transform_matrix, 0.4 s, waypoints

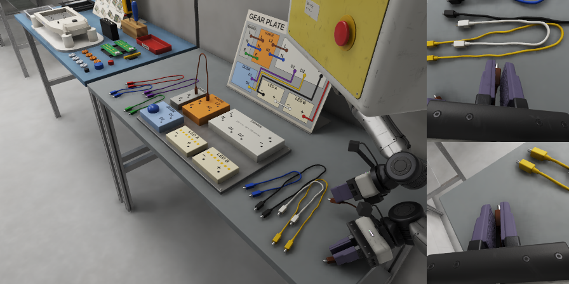R 7 -89 27, -89 2 -45, 3 100 0, 11. L 76 54 65, -60 38 -70, 78 48 -40, 11. Base. Camera -354 -472 714, 15 77 -62, 98 -20 -1
right matrix: -0.453 0.027 -0.891 0.007 0.012 1.000 0.024 -0.089 0.892 0.000 -0.453 0.027; gripper: 0.011
left matrix: -0.185 0.776 -0.603 0.076 0.787 0.484 0.382 0.054 0.588 -0.404 -0.700 0.065; gripper: 0.011
base: 0.000 0.000 0.000

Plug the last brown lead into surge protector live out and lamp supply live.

right matrix: -0.707 -0.117 -0.697 0.015 -0.083 0.993 -0.083 -0.074 0.702 -0.001 -0.712 0.074; gripper: 0.000
left matrix: -0.455 0.828 -0.329 0.065 0.844 0.519 0.138 0.062 0.285 -0.214 -0.934 0.104; gripper: 0.000
